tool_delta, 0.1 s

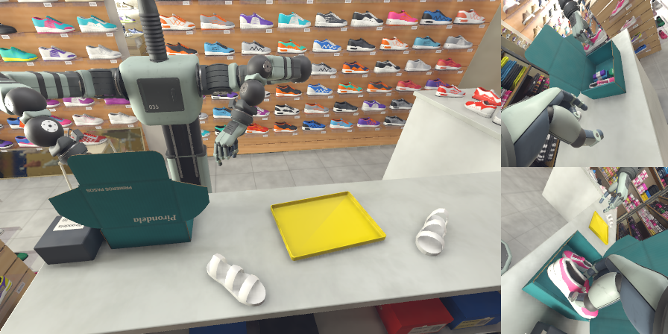R -388 437 501, -5 100 1, 100 5 -5, 14, tips 13 20 104, 13 56 105, 5 38 53, -8 36 47. L -72 400 588, 0 100 0, 69 0 72, 27, tips 12 -12 104, 13 -67 105, 5 -37 62, -9 -34 55. Base. Camera 586, 0 59 81, 100 1 0

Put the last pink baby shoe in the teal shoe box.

R492532506500499485486t501518495i502483495m500499501r500500500 L500500500500500500499t500500500i500499500m500500500r500500499
